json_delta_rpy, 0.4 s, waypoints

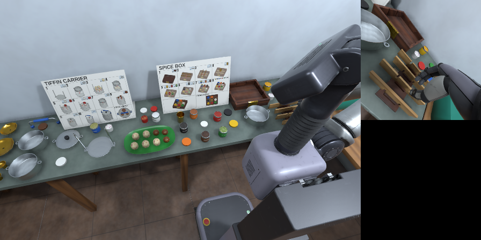R 403 -445 112, 0 0 -100, 100 1 0, 20, tips 13 23 105, 20 55 105, 5 56 105, -9 34 56. Base. Camera -171 339 916, 61 -11 -78, -20 -98 -2

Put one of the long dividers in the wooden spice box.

{"arm": {"position": {"x": 22.6, "y": 2.7, "z": -50.1}, "rotation": {"roll": 0.0, "pitch": 0.0, "yaw": -0.5}, "thumb": {"thumb_x": 0.0, "thumb_y": -0.3, "thumb_z": 0.0}, "index": {"index_x": 0.2, "index_y": -0.1, "index_z": 0.2}, "middle": {"middle_x": 0.0, "middle_y": 0.2, "middle_z": 0.1}, "ring": {"ring_x": 0.0, "ring_y": 0.0, "ring_z": 0.2}}, "base": {"forward": 0.2, "left": 0.0, "turn_left": 0.0}}
